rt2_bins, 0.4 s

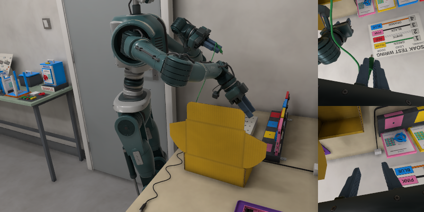R 509 -272 240, 60 -23 -77, 34 94 -2, 46. L 390 -90 459, 81 -37 -46, 55 75 37, 10. Base. Camera 281 -1260 676, -13 92 -38, 99 12 -6

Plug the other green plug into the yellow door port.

0 128 128 128 128 128 128 148 128 128 128 128 128 128 255 128 128 128
